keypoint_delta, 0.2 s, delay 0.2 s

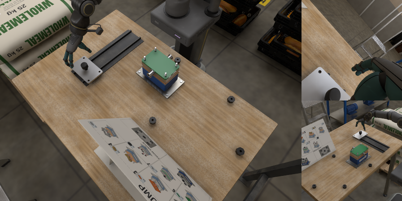R -316 649 524, 0 100 0, -69 0 -73, 81, tips 13 -12 102, 20 91 104, 5 92 104. Base. Camera 1603, -2 90 44, 100 2 0

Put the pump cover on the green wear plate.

R499512501497501497504501503t500509502i500492502m501494501 B500500500
